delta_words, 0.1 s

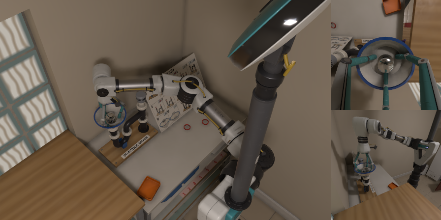R -260 1222 956, 0 100 0, -96 0 -28, 64, tips 0 -38 199, 33 20 199, -33 20 199. Base. Camera 1522, 0 77 64, 100 0 0

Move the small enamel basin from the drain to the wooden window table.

R right 1 up 3 tipaway 0 open 1t500499500i500500500m500500500 B500500500
